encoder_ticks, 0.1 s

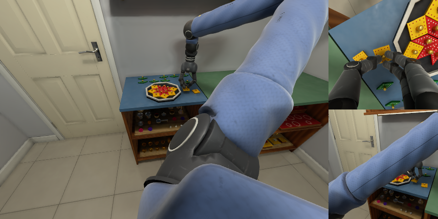R joints 32 128 -54 106 -66 25 78, 299 -884 839, 1 0 -100, 99 14 1, 3, tips 0 -15 176, 15 13 179, -15 9 177. Torso joints 444. Base. Head -64 39. Camera 88 -85 1270, 34 -69 -63, -90 -44 0
2413,3499,1439,3258,1300,2335,2933,3,0,-15,176,15,13,179,-15,9,177,444,0,0,2048,1323,2492

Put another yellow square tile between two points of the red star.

2374,3483,1498,3230,1277,2350,2916,0,0,-11,175,15,8,177,-15,8,177,444,0,0,2048,1324,2492
